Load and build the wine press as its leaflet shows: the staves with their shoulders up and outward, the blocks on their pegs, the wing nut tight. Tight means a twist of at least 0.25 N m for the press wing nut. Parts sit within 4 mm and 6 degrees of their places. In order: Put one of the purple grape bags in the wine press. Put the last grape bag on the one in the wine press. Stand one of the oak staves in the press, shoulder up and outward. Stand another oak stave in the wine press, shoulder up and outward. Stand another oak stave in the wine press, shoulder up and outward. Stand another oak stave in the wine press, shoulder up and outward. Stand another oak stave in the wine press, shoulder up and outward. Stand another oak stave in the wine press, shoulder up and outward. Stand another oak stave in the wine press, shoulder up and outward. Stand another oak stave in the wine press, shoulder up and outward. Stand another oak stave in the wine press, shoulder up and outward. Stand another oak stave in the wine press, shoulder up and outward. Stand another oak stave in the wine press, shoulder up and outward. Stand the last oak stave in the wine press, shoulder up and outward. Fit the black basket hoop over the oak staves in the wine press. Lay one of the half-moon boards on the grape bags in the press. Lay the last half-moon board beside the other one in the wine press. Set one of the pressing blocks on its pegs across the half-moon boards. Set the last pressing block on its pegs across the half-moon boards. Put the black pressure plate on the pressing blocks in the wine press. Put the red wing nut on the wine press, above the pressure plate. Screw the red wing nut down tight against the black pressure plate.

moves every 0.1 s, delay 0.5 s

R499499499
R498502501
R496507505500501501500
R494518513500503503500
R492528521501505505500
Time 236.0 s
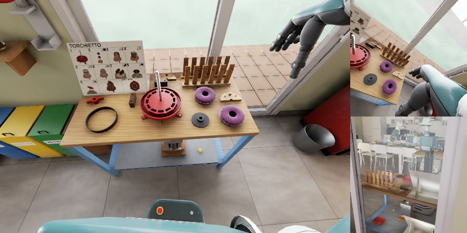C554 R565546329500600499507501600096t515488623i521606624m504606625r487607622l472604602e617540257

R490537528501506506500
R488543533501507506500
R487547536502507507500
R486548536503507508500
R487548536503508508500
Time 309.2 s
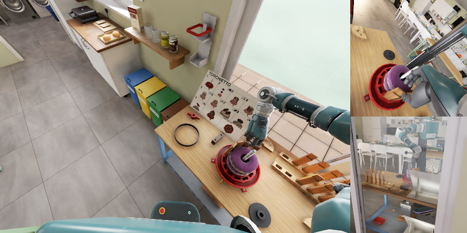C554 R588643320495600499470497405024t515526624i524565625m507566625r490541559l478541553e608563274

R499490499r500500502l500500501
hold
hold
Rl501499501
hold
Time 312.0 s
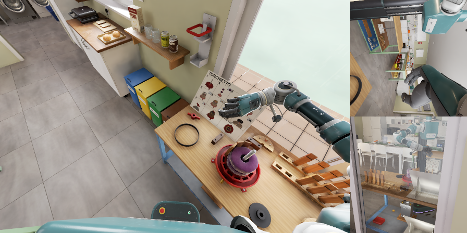C554 R550614343431558544432471433025t515527624i524567625m507567626r490540566l479539560e612576262

R540503519500531514500e494523476
R523517514501529506500e489530477
R503527508503528497500e482538476
R491530502504527491500e475543472
R496527495503528487500e471542468
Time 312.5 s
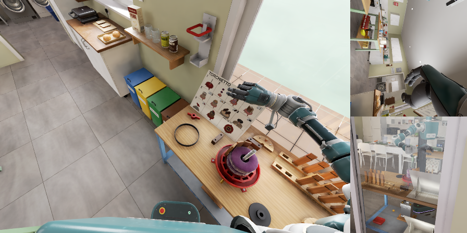C554 R563603359444531577426440470025t515527624i524567625m507567626r490540566l479539560e611586252

R518521488499531489500e472535464
R550515483494535495500e478524463
R579513478489538504500e487512466
R599513471486539514500
R604514462485538521500
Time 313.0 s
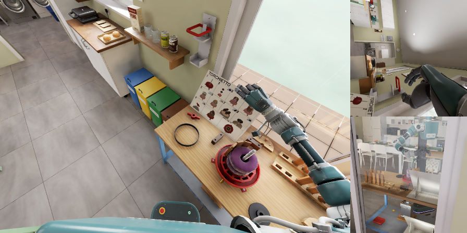C554 R574612366488525596424435507025t515527624i524567625m507567626r490540566l479539560e604601239

R599514454485537525500e504492477
R587513447486535525500e504491479
R573512443488532525500e503490481
R560510441489529524500e503490482
R548507442490526524500e504490484
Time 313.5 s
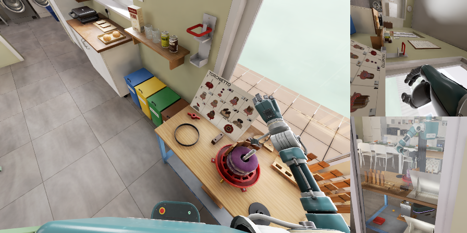C554 R607622356544540580444442560025t515527624i524567625m507567626r490540566l479539560e595612222

R537505444492523523500e504490486
R528502448493521521500
R520500453493518520500
R513497458494516518500
R507496463495514517500
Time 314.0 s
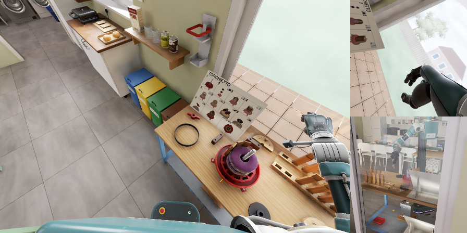C554 R650631327553577535514451586025t515527624i524567625m507567626r490540566l479539560e597607210

R503495468496512515500
R501494473496509513500
R499494477497507511500
R498494481498506510500
R497495485498505508500e504492496
